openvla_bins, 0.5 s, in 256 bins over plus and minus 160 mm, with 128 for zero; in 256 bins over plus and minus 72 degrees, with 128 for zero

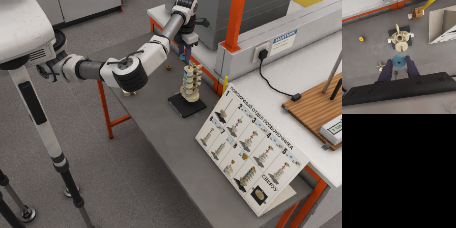R 55 -244 1382, -1 66 75, 53 64 -55, 36. Base. Camera 1171, 1 -66 -75

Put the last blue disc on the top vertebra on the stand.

143 137 137 128 128 128 81 128 128 128
